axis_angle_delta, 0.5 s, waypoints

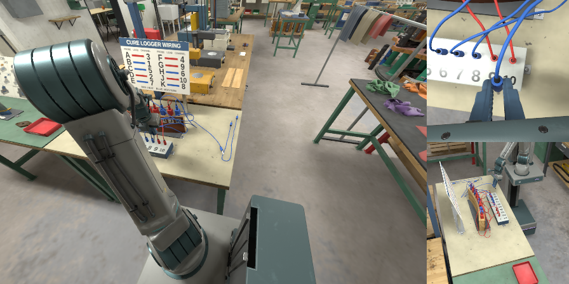R 346 -392 168, 9 -26 -96, -98 -21 -4, 12. Base. Head -77 47. Camera -58 72 680, 15 -66 -73, -97 -22 0

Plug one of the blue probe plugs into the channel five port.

position: 11.8 0.7 -0.8; rotation: -0.98 -0.17 0.09 19.0; gripper: 0.0
base: 0.0 0.0 0.0
